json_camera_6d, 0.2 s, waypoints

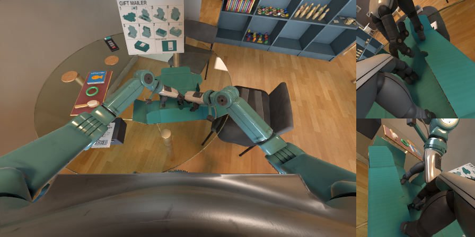R 46 -62 614, -20 34 92, -81 -58 4, 26, tips 15 18 124, 15 75 125, 6 44 74. L -35 -82 668, 0 47 89, -98 18 -9, 70, tips 15 -3 125, 21 -88 125, 3 -88 125. Base. Head 0 62. Camera 565, 0 -48 -88
{"right": {"position": [0.046, -0.062, 0.614], "rotation": [-0.548, 0.737, -0.397, -0.812, -0.582, 0.040], "gripper": 0.026, "thumb": [0.015, 0.018, 0.124], "index": [0.015, 0.075, 0.125], "middle": [0.006, 0.044, 0.074]}, "left": {"position": [-0.035, -0.082, 0.668], "rotation": [0.204, 0.866, -0.456, -0.979, 0.182, -0.093], "gripper": 0.070, "thumb": [0.015, -0.003, 0.125], "index": [0.021, -0.088, 0.125], "middle": [0.003, -0.088, 0.125]}, "base": [0.000, 0.000, 0.000], "head": [-0.001, 1.080]}

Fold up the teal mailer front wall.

{"right": {"position": [0.047, -0.059, 0.600], "rotation": [-0.546, 0.736, -0.400, -0.806, -0.592, 0.009], "gripper": 0.023, "thumb": [0.006, 0.021, 0.124], "index": [0.015, 0.075, 0.125], "middle": [0.006, 0.044, 0.075]}, "left": {"position": [-0.038, -0.074, 0.680], "rotation": [0.199, 0.861, -0.467, -0.980, 0.175, -0.094], "gripper": 0.071, "thumb": [0.015, -0.004, 0.125], "index": [0.021, -0.090, 0.125], "middle": [0.004, -0.089, 0.125]}, "base": [0.000, 0.000, 0.000], "head": [-0.001, 1.079]}
